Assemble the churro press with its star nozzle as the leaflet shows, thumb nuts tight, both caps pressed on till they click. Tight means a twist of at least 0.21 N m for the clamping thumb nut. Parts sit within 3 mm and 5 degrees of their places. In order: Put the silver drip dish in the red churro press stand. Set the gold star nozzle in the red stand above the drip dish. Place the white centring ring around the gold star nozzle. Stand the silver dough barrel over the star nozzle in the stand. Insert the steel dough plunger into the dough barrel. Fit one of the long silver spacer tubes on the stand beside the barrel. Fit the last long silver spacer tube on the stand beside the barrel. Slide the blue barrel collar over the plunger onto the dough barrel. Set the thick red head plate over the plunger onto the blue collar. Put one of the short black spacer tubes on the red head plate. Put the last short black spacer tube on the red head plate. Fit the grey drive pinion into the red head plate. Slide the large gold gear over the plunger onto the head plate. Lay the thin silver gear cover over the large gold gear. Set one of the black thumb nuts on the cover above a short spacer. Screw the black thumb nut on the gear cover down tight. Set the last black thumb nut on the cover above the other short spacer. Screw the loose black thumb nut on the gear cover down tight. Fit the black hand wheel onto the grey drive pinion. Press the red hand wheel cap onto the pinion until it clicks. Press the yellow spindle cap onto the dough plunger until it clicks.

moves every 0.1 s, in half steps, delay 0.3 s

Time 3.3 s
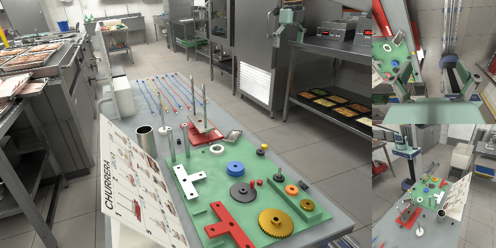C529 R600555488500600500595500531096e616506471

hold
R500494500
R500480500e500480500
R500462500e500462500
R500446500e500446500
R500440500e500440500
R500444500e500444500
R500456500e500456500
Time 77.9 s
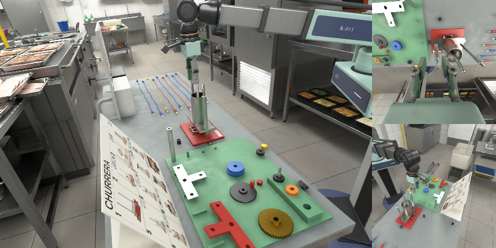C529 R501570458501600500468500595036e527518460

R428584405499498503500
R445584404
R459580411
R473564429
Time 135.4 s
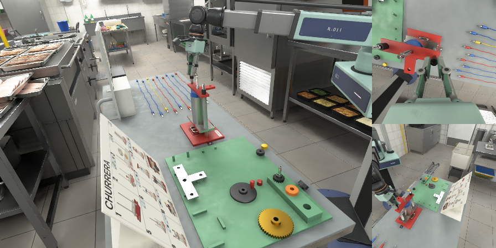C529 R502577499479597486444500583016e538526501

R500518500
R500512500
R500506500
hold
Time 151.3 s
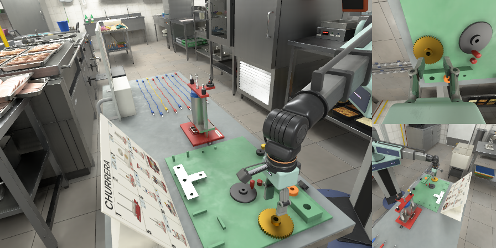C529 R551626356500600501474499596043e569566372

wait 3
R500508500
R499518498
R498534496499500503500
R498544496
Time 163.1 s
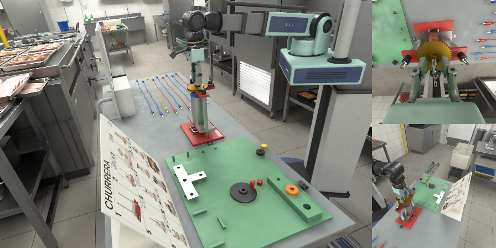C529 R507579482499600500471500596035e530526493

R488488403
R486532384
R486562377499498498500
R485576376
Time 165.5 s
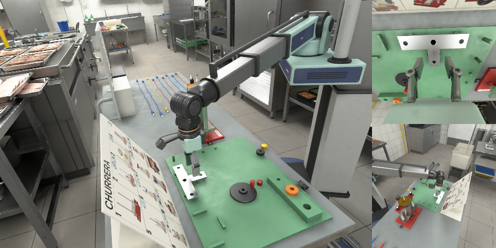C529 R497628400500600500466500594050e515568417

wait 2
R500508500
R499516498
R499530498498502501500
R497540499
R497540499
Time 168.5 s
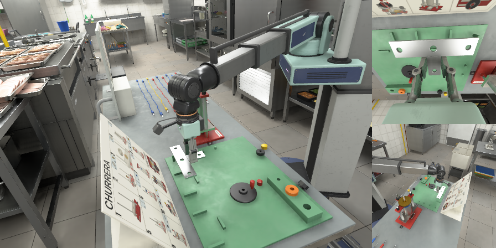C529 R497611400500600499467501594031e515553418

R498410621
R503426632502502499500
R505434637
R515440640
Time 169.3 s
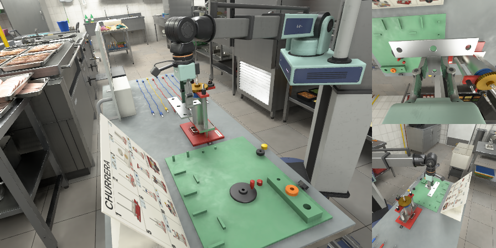C529 R497579432500600499468501595031e517525447

R549454638
R551454637
R550456635
R546466626
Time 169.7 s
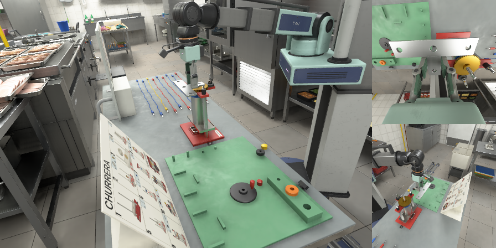C529 R503571454500600499468501595031e524519468

R540480607
R528502573
R515518539
R506520515
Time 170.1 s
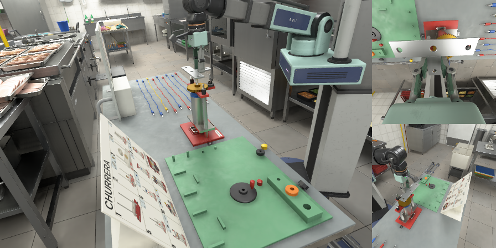C529 R511564476500600499468501595031e533513487

R502512504
hold
R500500500
hold
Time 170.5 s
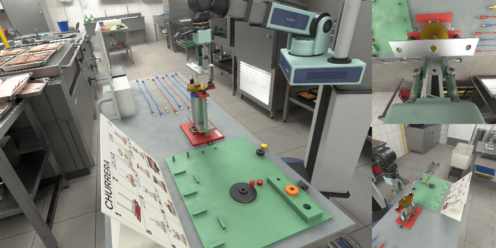C529 R515565485500600500468500595031e537515495

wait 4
R500506500
R500514500
R500522500
R500526500499500503500
R500526500
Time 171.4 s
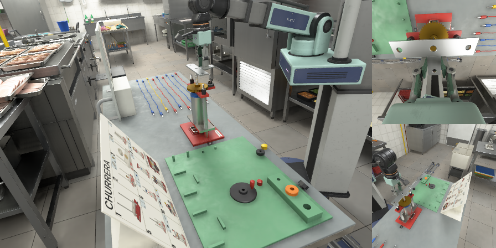C529 R515566485500600500468500595031e537515495

R501526502
R500528500
R500532500
R500532500
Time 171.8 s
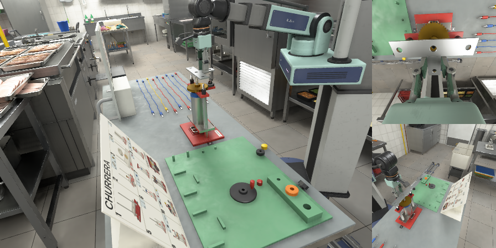C529 R515570485500600500468500595031e537518495

R500532500
R500528500
R500526500
R500522500
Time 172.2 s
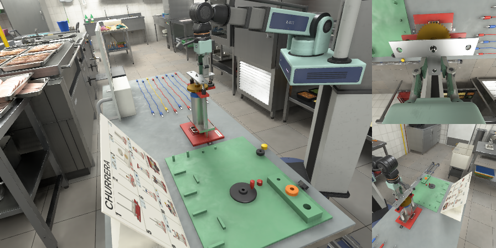C529 R515575485499600500468500595031e538523496

R500518500
hold
hold
hold
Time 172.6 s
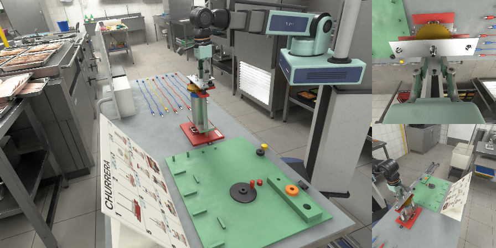C529 R515579485499600500468500595031e538526496

hold
R500500500502500499511
hold
hold
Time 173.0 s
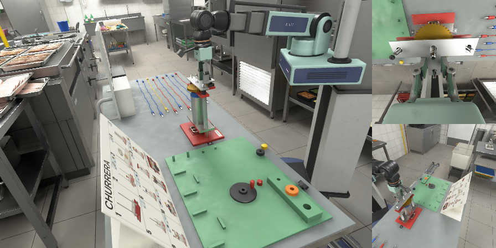C529 R515581485499600500468500595031e538528496

hold
hold
hold
R500488500
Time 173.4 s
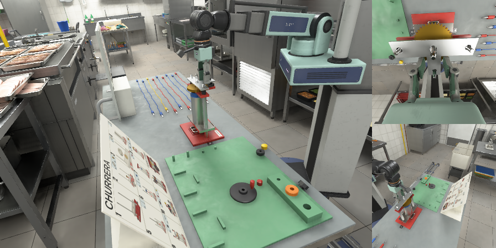C529 R515581485499600500468500595042e537528495

R500472500
R503444497
R508424492498500501505
R519422474499500503500
R535436454498500505500
R552476429497500508500
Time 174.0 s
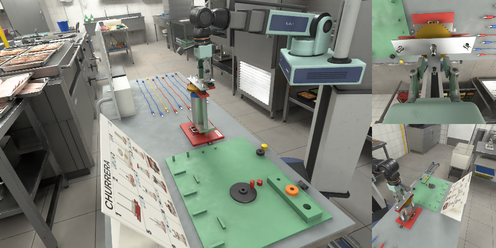C529 R515577485499600500468499595042e537525495

R564514411496500511500
R572546401494500511500
R575562397495500513500
R576568395495500513500
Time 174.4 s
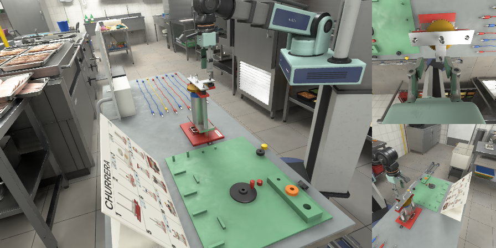C529 R519566479497600499468500595047e542516491

R576570395495500513500
R576570395494500511500
R575570397494500511500
R577570397494500511500
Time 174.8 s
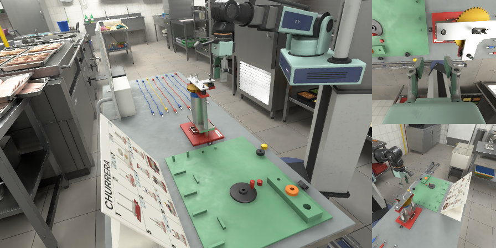C529 R531575463490599497468499595047e556523479

R576570395494500511500
R576570395494500511500
R576570395494500511500
R575570397494500511500
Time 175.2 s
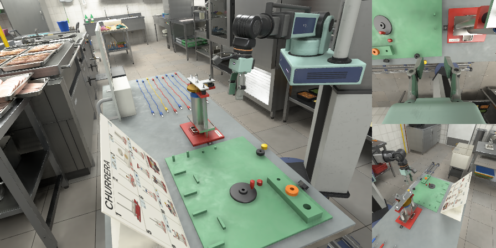C529 R542586446483598495468499595047e569533467

R577570397494500511500
R575570397494498511500
R576568395495498513500
R576570395495498513500
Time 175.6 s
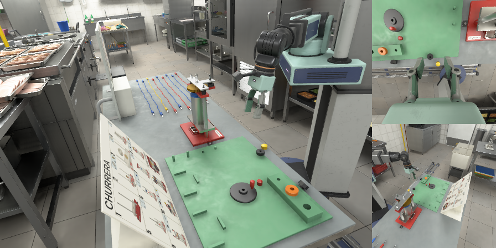C529 R554597429477597493468500595047e582543454

R576570395494500511500
R576570395494500511500
R575568397494500511500
R573566403494500511500
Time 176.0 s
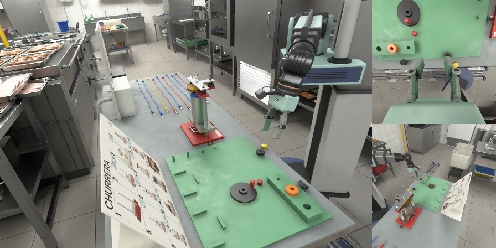C529 R566609413470595490468500595047e595553441

R566560410496500511500
R552548429497500508500
R537532449498498505500
R521518473
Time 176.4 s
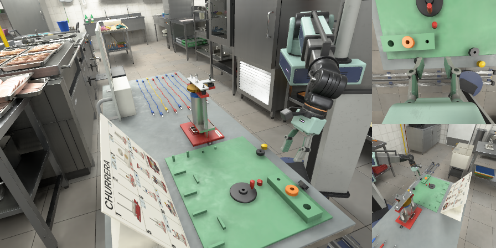C529 R578620396463592488468500595047e607564427

hold
R503502497
hold
hold
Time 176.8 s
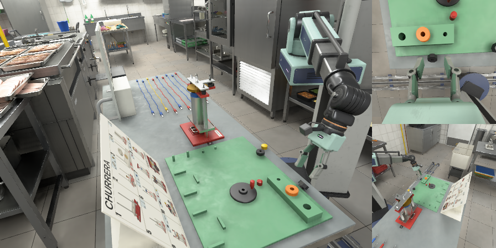C529 R585626386460590486468500595047e614570418

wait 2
R500508500498502501500
R500518500498504501500
R501532497499506503500
R501544497
R501550497501504502500
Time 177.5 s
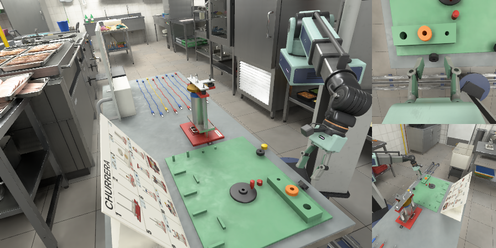C529 R585626386460590486468500595047e614570418

R501550497
R500542500
R500534500
hold
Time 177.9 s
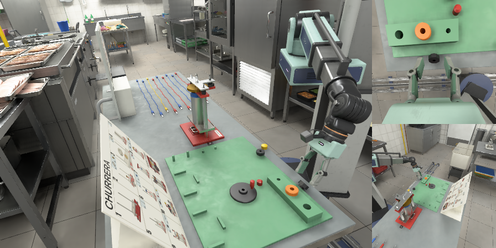C529 R586632386458590487470500595047e615576417

hold
hold
R502502499500500500460
R502500499500500500460
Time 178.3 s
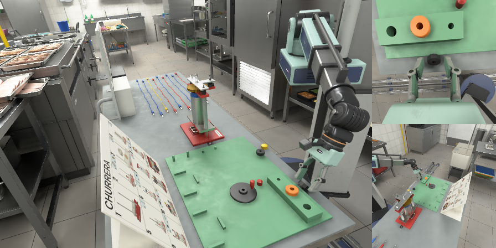C529 R586638386458590487471500596047e615581417

R500500500500500500460
R500500500500500500466
hold
hold
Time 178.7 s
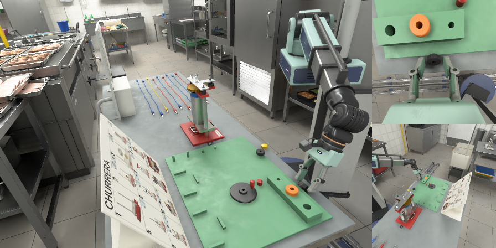C529 R586639386458590487471500596034e615581416

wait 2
R500486500
R495470504
R482448519496506495500
R465432539491512489500
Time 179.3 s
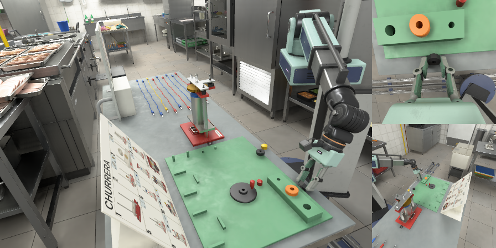C529 R586639386458590487471500596028e615581416

R442422562485522480500
R426418580481526476500
R417418591481530471500
R413418595481532471500
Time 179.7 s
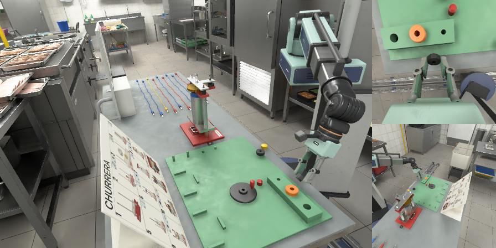C529 R583631389461591486474504597028e613575419

R413418595483532470500
R413418595483532470500
R413418595485534470500
R413418595486534469500
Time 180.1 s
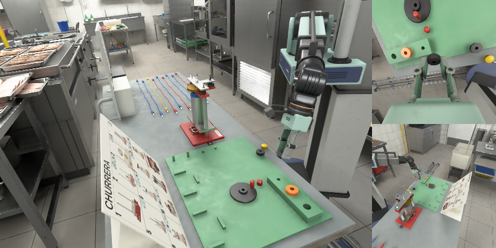C529 R570618403472594482492517598028e598562434

R413418595488534468500
R413418595490532467500
R413418595491532469500
R411418596493534468500
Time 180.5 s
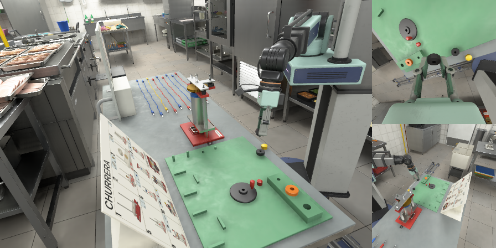C529 R556604418485596477514525596028e581550450

R413418595495534467500
R413418595496534465500
R413418595496532465500
R412418597498532466500
